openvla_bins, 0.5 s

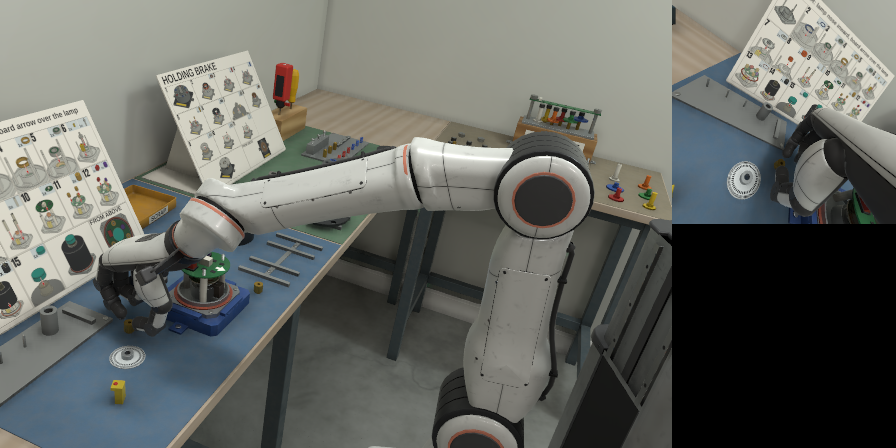R -330 160 961, -20 85 48, -83 -41 37, 7, tips 24 46 155, 25 87 157, 9 62 104, -14 57 93, -30 56 84. Base. Camera 1489, 14 -88 -45

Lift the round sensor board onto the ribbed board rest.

175 57 128 128 117 122 26 128 125 128 127 132 128 128 128 128 128 128 128 128 128 128 128 128 128
